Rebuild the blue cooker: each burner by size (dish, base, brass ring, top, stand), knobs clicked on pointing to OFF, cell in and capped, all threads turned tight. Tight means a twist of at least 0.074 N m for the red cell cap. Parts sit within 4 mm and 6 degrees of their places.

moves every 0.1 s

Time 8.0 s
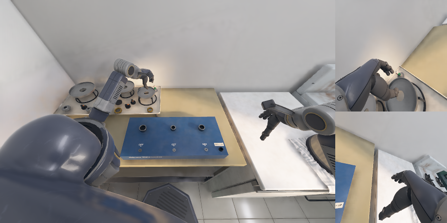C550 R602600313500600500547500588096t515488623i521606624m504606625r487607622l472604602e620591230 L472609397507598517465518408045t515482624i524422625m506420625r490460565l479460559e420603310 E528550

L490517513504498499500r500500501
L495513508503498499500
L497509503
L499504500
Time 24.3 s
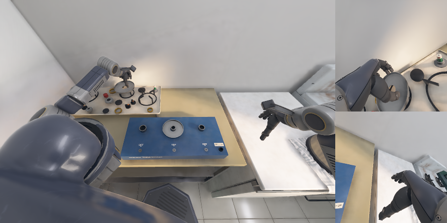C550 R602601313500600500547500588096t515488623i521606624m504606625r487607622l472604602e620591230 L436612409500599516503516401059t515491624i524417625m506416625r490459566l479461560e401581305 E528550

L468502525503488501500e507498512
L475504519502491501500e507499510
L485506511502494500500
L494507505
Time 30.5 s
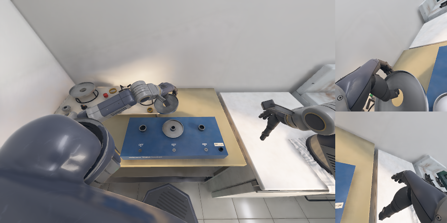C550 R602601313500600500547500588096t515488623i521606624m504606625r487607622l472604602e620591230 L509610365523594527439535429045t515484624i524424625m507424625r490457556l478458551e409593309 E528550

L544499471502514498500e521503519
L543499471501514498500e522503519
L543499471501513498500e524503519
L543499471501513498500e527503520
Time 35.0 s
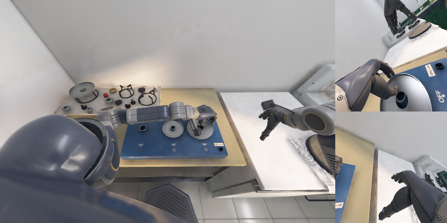C550 R602601313500600500547500588096t515488623i521606624m504606625r487607622l472604602e620591230 L556624335534593513413537467028t515476624i524432626m507432625r490460566l479461560e437600324 E528550

L506498502497500507500t500491500i500506500m500505500
L507497503497500508500t500497500i500505500m500505500
L507497502497500508500t500497500
L506498501497500508500t500499499i500502499
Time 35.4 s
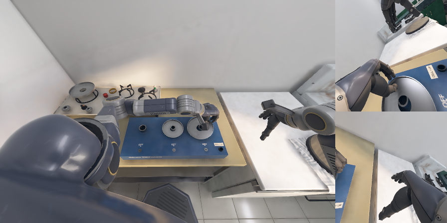C550 R602601313500600500547500588096t515488623i521606624m504606625r487607622l472604602e620591230 L558623336524597509410526466016t515470624i524439626m507438625r490460566l479461560e444592331 E528550

L505500501498500506500t500493498i500504498m500504498r500500498l500500499
L504502501499500503500t500499500i500501500m500501500r501500500l501500500
L502503500t500496499i500502500m500502499r500500499l500500499
L500503500500500501500t500494498i499503499m499503499r500500497l501500497
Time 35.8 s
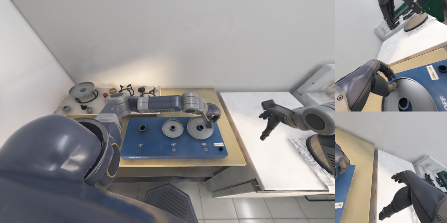C550 R602600313500600500547500588096t515488623i521606624m504606625r487607622l472604602e620591230 L560624336518598507408520465009t516466623i524441625m507441625r490460565l479461559e449589334 E528550

Lt500500501i500499500m500499500r500500501l500500501
Lm500498501l500500501
Lr500500502
Lr500500501
Lt500496500i500503500m500504500
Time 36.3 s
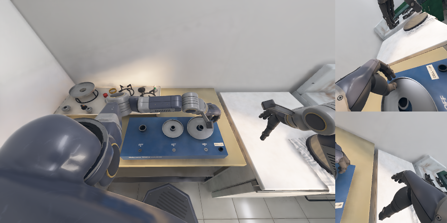C550 R602600313500600500547500588096t515488623i521606624m504606625r487607622l472604602e620591230 L560625336518598507408519465011t515466625i524440625m506440625r490460566l479461559e449589334 E528550

L500500498501500500500t500494500i500504500m500505500
L501501497502500501500t500494500i500504500m500505500
L500501497t500495500i500504500m500505500
L500500498t500495500i500504500m500505500
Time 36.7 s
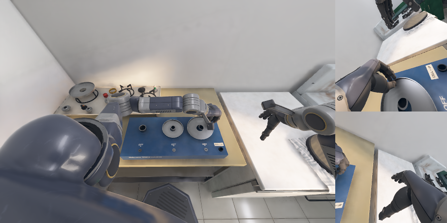C550 R602600313500600500547500588096t515488623i521606624m504606625r487607622l472604602e620591230 L561625336517598508408519466002t515461625i524444625m506445625r490460566l479461559e450589334 E528550

L501499501499500498500t500498500i500505500m500501500
L503498503499500497500t500496499i500501500m500501499
L503498503t500491497i499502499m499503498r500500499l500500499
L502498501t501485495i499504498m499506497r500500497l501500497
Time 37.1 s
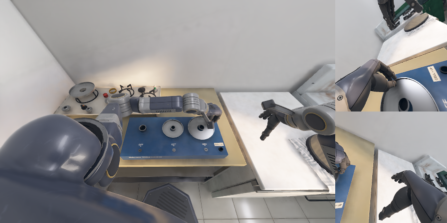C550 R602600313500600500547500588096t515488623i521606624m504606625r487607622l472604602e620591230 L562625337519598507408521465000t515460625i524446626m506446625r490460566l479461559e450590334 E528550

Lt501485494i498506497
Lm500507497r500500497
Lr500500497l501500498
Lr500500497l500500498
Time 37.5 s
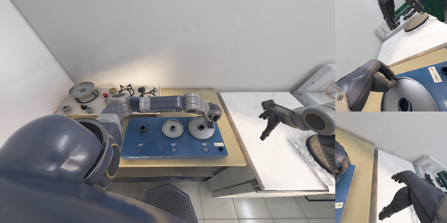C550 R602601313500600500547500588096t515488623i521606624m504606625r487607622l472604602e620591230 L562624337519598508408521465000t515458624i523446625m506447625r490460563l479461556e450590334 E528550

Lr500500497l500500498
L500500500r500500497l500500498
L502500501
L503502502499500503500r500499497l500499498
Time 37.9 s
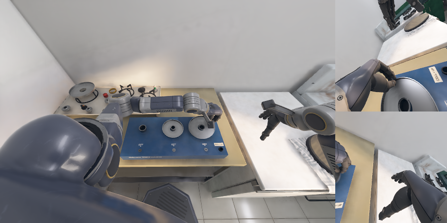C550 R602600313500600500547500588096t515488623i521606624m504606625r487607622l472604602e620591230 L563625337519598508408521465000t515459624i523446625m507447625r491460559l479461553e451590334 E528550

L503505502498500506500
L503508501497500507500
L502509500497500508500
L502509500497500509500r499499499l500499499
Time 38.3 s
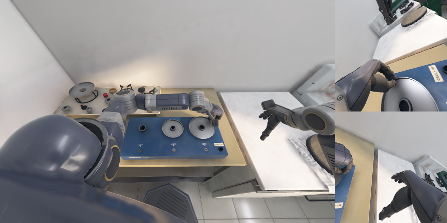C550 R602601313500600500547500588096t515488623i521606624m504606625r487607622l472604602e620591230 L564628338509600504407509465000t515459624i523446625m507447625r491459557l479460552e456587335 E528550

L501509500497500508500e516490504
L501507500497500507500
L500505500498500506500r500498499l500499499
L500503500499500504500
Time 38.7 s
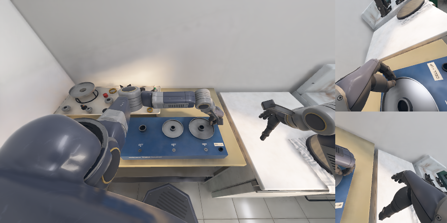C550 R602601313500600500547500588096t515488623i521606624m504606625r487607622l472604602e620591230 L564632338497600499406497465000t515459624i523446625m507447625r490458556l478459551e462583337 E528550

L500502500499500502500
hold
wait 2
Lt500493498i500503499m499504498
L499498499t501500500i500501500m500501500
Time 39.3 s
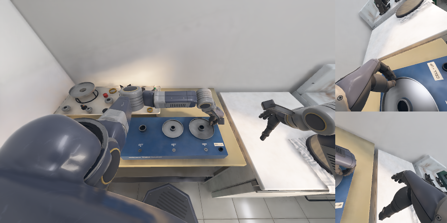C550 R602601313500600500547500588096t515488623i521606624m504606625r487607622l472604602e620591230 L564633338496600498406495465000t515459625i523446625m506447626r490457556l478458550e463583337 E528550

Lt500502500i500498500m500498500
L499498499t500502500i500497500m500497500
L499497499t500503500i500496500m500496500
L499496500t500507500i500493500m500493500r500501502l500501501
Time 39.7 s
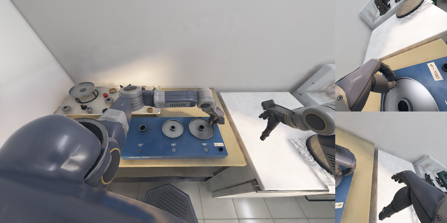C550 R602601313500600500547500588096t515488623i521606624m504606625r487607622l472604602e620591230 L564632338496600498406495465003t515462625i523443625m507444626r490457556l478458550e463583337 E528550

L499491499i500496500r500504503l501502505
L498482499t500503499i500499500m500498499r500502506l500502504
L494468501500499500500t500509500i500493501m500492500r500501504l501502506
L488459503500497500500t500516500i500484500m500484500r500500503e493478506
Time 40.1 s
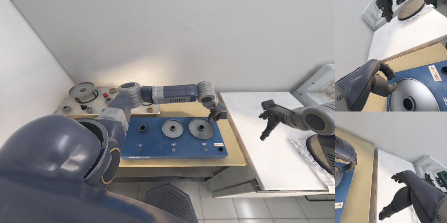C550 R602601313500600500547500588096t515488623i521606624m504606625r487607622l472604602e619591230 L563622339496600498407495464020t515471625i523436626m507436625r490460561l478461556e463579338 E528550

L474462507500493499500t500524500i500476500m500476500r500499504l501500504e479479505
L460471512501490499500t500521500i500480500m500480500l500500502
L452483515501488499500i500488500r500500502l500500502
L448494517500487499500r500500502
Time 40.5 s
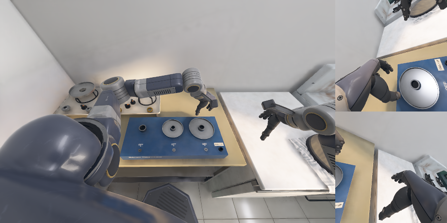C550 R602600313500600500547500588096t515488623i521606624m504606625r487607622l472604602e620591230 L546611345498600499414498449065t515494625i524413626m507413625r490459565l479461559e449574338 E528550

L447499517500487499500r500501501e452505487
L447500516501487499500e452505483
L447500516501487499500r500500501e455505480
L447500516501487499500e458505477
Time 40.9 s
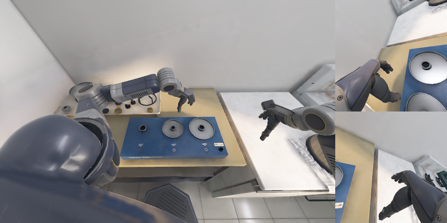C550 R602601313500600500547500588096t515488623i521606624m504606625r487607622l472604602e620591230 L522611353500600500426500433067t515495625i524413626m507412625r490460566l479461560e428576331 E528550

L448499516501487499500e462504475
L448499516501487500500e464505473
L448500516501487500500e467505471
L448500516501487499500e470505469
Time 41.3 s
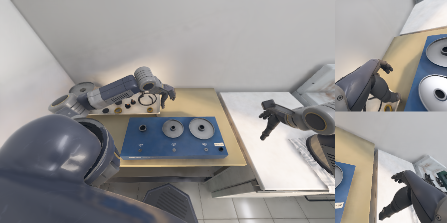C550 R602600313500600500547500588096t515488623i521606624m504606625r487607622l472604602e620591230 L499611360502600502441502420067t515495625i524413626m507412625r490459566l479461560e411579318 E528550

L448500516501487499500e473504468
L448499516502486500500e476503469
L448499516502486500500e480503470
L448500516501487500500e483505471
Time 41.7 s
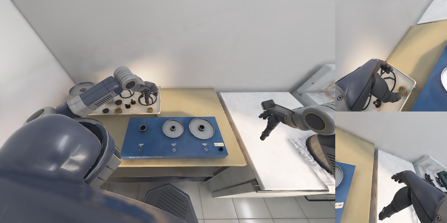C550 R602601313500600500547500588096t515488623i521606624m504606625r487607622l472604602e620591231 L476611368502600504459505409067t515495625i524413626m507412625r490459566l479461560e400581304 E528550

L448499516501487500500e486503474
L449499516502487500500e489502476
L448499516502487500500e491501478
L448500516502487500500e493501481
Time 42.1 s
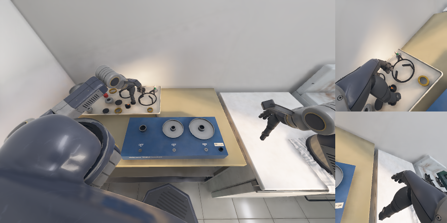C550 R602601313500600500547500588096t515488623i521606624m504606625r487607622l472604602e620591231 L453611376502600507478507403067t515495625i524413626m507412625r490459566l479461560e394582292 E528550

L449500516502486500500e494501484
L449499516502486500500e496500488
L448499516502487500500e497500491
L448499516502487500500e498499494
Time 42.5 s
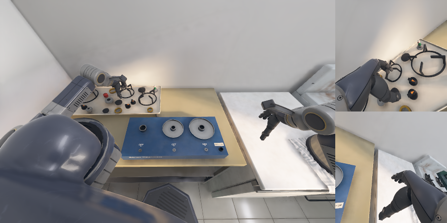C550 R602600313500600500547500588096t515488623i521606624m504606625r487607622l472604602e620591231 L430611384501600509498509400067t515495625i524413626m507412625r490459566l479461560e392582286 E528550

L449499515502487501500e499498498
L449499515502487501500e499497500
L448499516502486500500e500497503
L448498516502486501500e500496505
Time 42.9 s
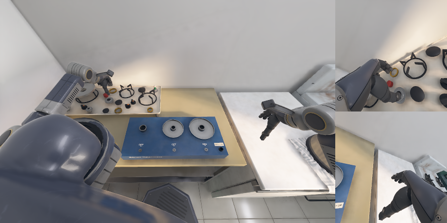C550 R602600313500600500547500588096t515488623i521606624m504606625r487607622l472604602e620591231 L410611391499599511516512402067t515495625i524413626m507412625r490459566l479461560e392581285 E528550

L449499515502487501500e501496508
L450499516502487501500e502495510
L450499516502487501500e503494514
L449499516502486501500e504493516
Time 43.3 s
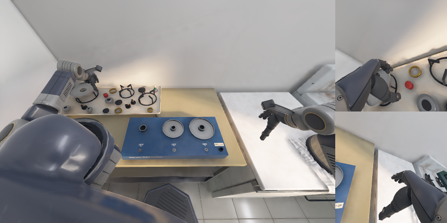C550 R602601313500600500547500588096t515488623i521606624m504606625r487607622l472604602e620591231 L387612398495599513535514407067t515495625i524413626m507412625r490459566l479461560e393579290 E528550

L449499516502486501500e505491519
L450498516502487502500e507490523
L451499516502487502500e510490526
L452499515502487502500e513488530
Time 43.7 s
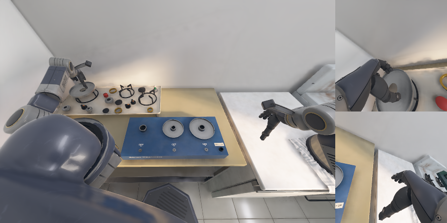C550 R602600313500600500547500588096t515488623i521606624m504606625r487607622l472604602e620591230 L362612407491599514555516418067t515495625i524413626m507412625r490459566l479461560e396574299 E528550

L459501513502489502500e515488531
L468504511502492501500
L481507506501495501500
L491507502501497501500
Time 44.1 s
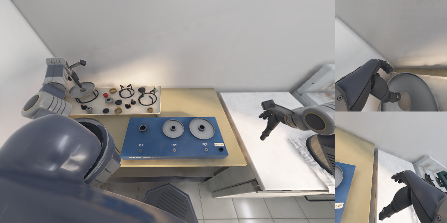C550 R602601313500600500547500588096t515488623i521606624m504606625r487607622l472604602e620591230 L349615411489598514563518425067t515495625i524413626m507412625r490459566l479461560e402571311 E528550

hold
L500501499
hold
hold
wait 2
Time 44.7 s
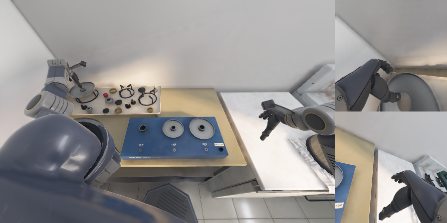C550 R602601313500600500547500588096t515488623i521606624m504606625r487607622l472604602e620591230 L349616411488598514564518425067t515495625i524413626m507412625r490459566l479461560e403571312 E528550

hold
L502498498
hold
L501498498
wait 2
L501502498
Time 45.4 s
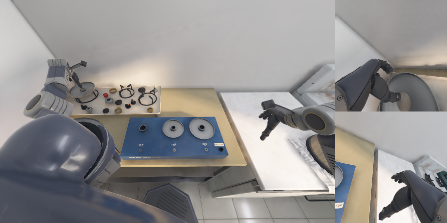C550 R602601313500600500547500588096t515488623i521606624m504606625r487607622l472604602e620591230 L349615411488598514564518425067t515495625i524413626m507412625r490459566l479461560e403571311 E528550

L502507498
L501511498
L501513498
L501511498
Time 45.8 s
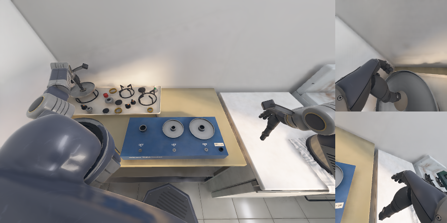C550 R602601313500600500547500588096t515488623i521606624m504606625r487607622l472604602e620591230 L349620411488598514564518425067t515495625i524413626m507412625r490459566l479461560e403574311 E528550

L501506499
hold
hold
L500499498t500497500i500503500m500504500
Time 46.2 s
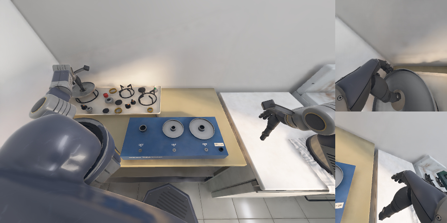C550 R602601313500600500547500588096t515488623i521606624m504606625r487607622l472604602e620591230 L349622411488598514564518425067t515495625i524413626m507412625r490459566l479461560e404574312 E528550

Lt500489500i500511500m500512500
Li500511500m500512500
Lt500490500i500511500m500511500
Lt500498499i500500499m500501499
Lt500490499i500502499m499503498r500500498l500500498
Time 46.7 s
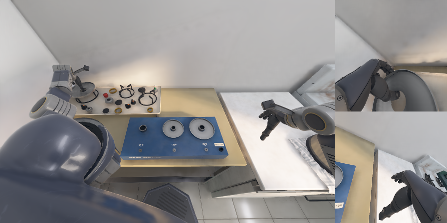C550 R602601313500600500547500588096t515488623i521606624m504606625r487607622l472604602e620591230 L349622411488598514564519425053t515490625i524421626m507421626r490459566l479461560e404574312 E528550

Lt501483498i499505499m499505498r500500497l501500497
Lt501482498i499507499m499507498
Lt501481497i499509499m500510498r500500497l501499497
Lt501482498i499510499r500500497
Ll500500498
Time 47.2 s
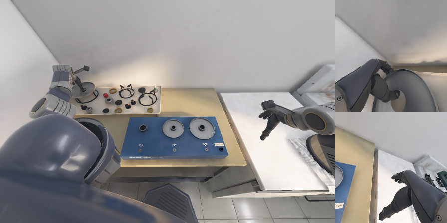C550 R602601313500600500547500588096t515488623i521606624m504606625r487607622l472604602e620591230 L349622411488598514564519425052t516487624i523420625m506421625r490459562l479460555e404574312 E528550

Lr500500497l500500498
hold
Lr500500497l500499498
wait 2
L501497498t500482497r499499498l500499498
hold
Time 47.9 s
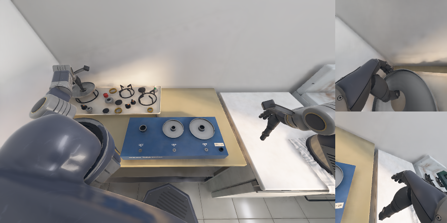C550 R602601313500600500547500588096t515488623i521606624m504606625r487607622l472604602e620591230 L349622411488598514564519425052t516488624i523421625m506421625r490459558l479459552e404574311 E528550

hold
Lt500482498r500498499
hold
L501495498
L501491497
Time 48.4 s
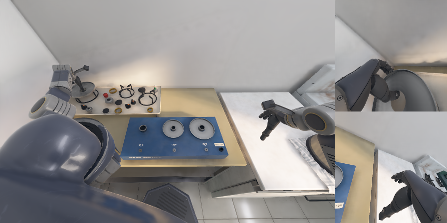C550 R602601313500600500547500588096t515488623i521606624m504606625r487607622l472604602e620591230 L349621411488598514564519425052t515488624i523421625m506421625r490457556l478459551e404574311 E528550

L502483496
L504475494
L509471487
L517475477
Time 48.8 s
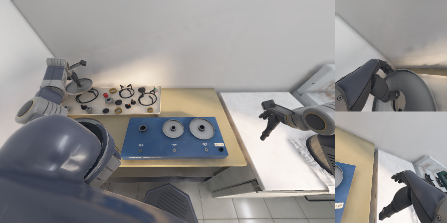C550 R602601313500600500547500588096t515488623i521606624m504606625r487607622l472604602e620591230 L352612407488598515564519425052t515488624i523421625m506421625r490457556l478459551e400572306 E528550

L523481469e479501463
L528488464e481502460
L532493460
L533496458499500499500
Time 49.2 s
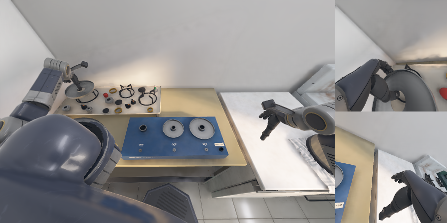C550 R602600313500600500547500588096t515488623i521606624m504606625r487607622l472604602e620591230 L363607394487598515564520426052t515488624i523421625m506421625r490457556l478459551e391574288 E528550

L532497459
L529498463
L528499468e507532482
L528498467e522559492
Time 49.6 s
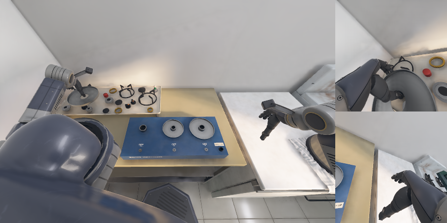C550 R602600313500600500547500588096t515488623i521606624m504606625r487607622l472604602e620591231 L377607377487598515564520426052t515488624i523421625m506422625r490457556l478459551e391584275 E528550

L529498463e532566497
L530498459e534556497
L531497459e533545497
L528497463e530535499
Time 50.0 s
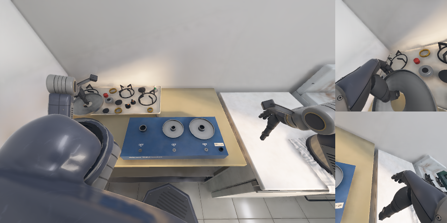C550 R602601313500600500547500588096t515488623i521606624m504606625r487607622l472604602e620591230 L388606362487598515564520426052t515488624i523421625m506422625r490457556l478459551e405609272 E528550

L523498470e527527502
L517500478e522519503
L511500486e514512503
L506500492e507506503
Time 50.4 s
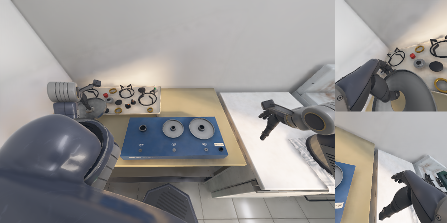C550 R602601313500600500547500588096t515488623i521606624m504606625r487607622l472604602e620591231 L396606352488598515564519426052t515488624i523421625m506422625r490457556l478459551e415618273 E528550

L503499496
L501499498
hold
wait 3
L500500499
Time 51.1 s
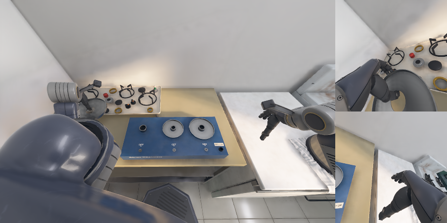C550 R602601313500600500547500588096t515488623i521606624m504606625r487607622l472604602e620591231 L396606351488598514564519426052t515488624i523421625m506422625r490457556l478459551e416619273 E528550

hold
hold
hold
B500500505
B500500518
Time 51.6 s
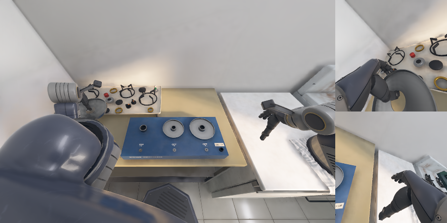C550 R602601313500600500547500588096t515488623i521606624m504606625r487607622l472604602e620591230 L396606352488598514564519426052t515488624i523421625m506422625r490457556l478459551e416619273 E528550

B500500535
B500500550
B500500559
B500500561
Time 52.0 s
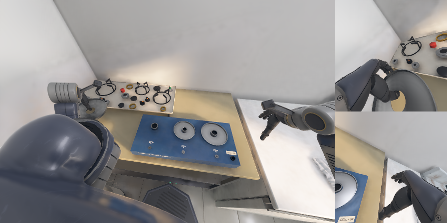C550 R602601313500600500547500588096t515488623i521606624m504606625r487607622l472604602e620591231 L396606352488598514564519426052t515488624i523421625m506422625r490457556l478459551e416619273 E528550

B500500556
B500500546
B500500531
B500500513
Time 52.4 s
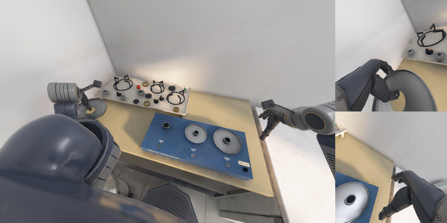C550 R602601313500600500547500588096t515488623i521606624m504606625r487607622l472604602e621591230 L396606352488598514564519425052t515488624i523421625m506422625r490457556l478459551e416619273 E528550

hold
Lt502481498m500508499
hold
hold
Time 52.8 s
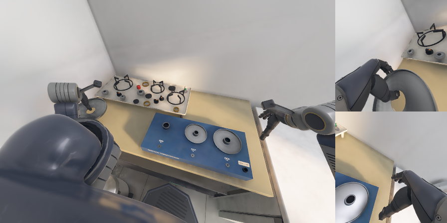C550 R602601313500600500547500588096t515488623i521606624m504606625r487607622l472604602e620591231 L396606352488598514564519425052t515488624i523421625m506421625r490457556l478459551e416619273 E528550

hold
L504499498500503500500
L508499497500507500500e508507500
L513500495500511500500e515511500
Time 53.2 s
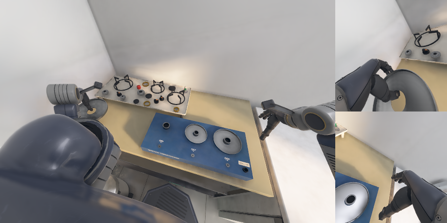C550 R602601313500600500547500588096t515488623i521606624m504606625r487607622l472604602e620591231 L398606351488598515560519422052t516488625i523421625m506421625r490457556l478459551e418620273 E528550

L517500495501514500500e518512500
L519501494501516500500e520513500
L520501493501518500500e521512502
L521501494501518500500e521511504
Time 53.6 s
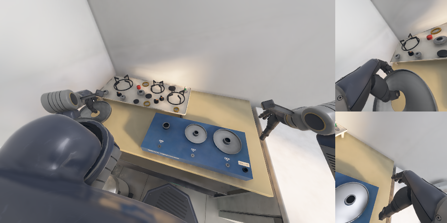C550 R602601313500600500547500588096t515488623i521606624m504606625r487607622l472604602e620591231 L407607349493598520537521409052t516488625i523421625m506421625r490457556l478459551e427626273 E528550

L521501494500518500500e518510505
L521501494500519500500e516508505
L521501494501519500500e516507505
L520501494501518500500e515505506
